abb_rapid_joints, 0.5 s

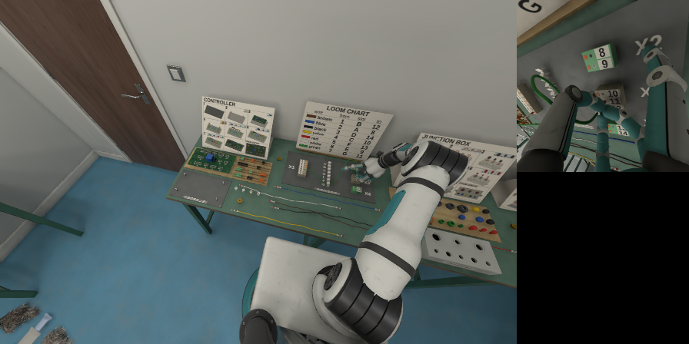R joints 24 69 65 25 56 120, 675 -181 898, 4 36 -93, -94 -31 -16, 2, tips 0 -8 134, 90 -29 145, 5 5 131, -8 10 135, -90 -29 145. Torso joints 827. Base. Camera 12 203 1761, 53 14 -83, 25 -97 0
MoveAbsJ [24.2,68.7,65.0,24.7,55.8,119.9], vmax, fine, tool0;
g_MoveTo 2.5;
Set_thumb [0.0,-8.3,133.5];
Set_index [89.6,-29.3,144.7];
Set_middle [5.3,4.6,131.3];
Set_ring [-7.5,9.9,134.7];
Set_little [-89.8,-29.5,145.1];
Set_torso [826.9];
Set_base [0.0,0.0,0.0];

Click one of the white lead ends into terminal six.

MoveAbsJ [24.2,68.8,64.9,24.7,55.9,120.0], vmax, fine, tool0;
g_MoveTo 18.0;
Set_thumb [0.0,-16.3,132.5];
Set_index [108.9,-35.6,132.6];
Set_middle [9.6,12.5,131.8];
Set_ring [-10.4,14.9,132.8];
Set_little [-106.4,-34.7,134.5];
Set_base [-0.1,-0.2,0.0];
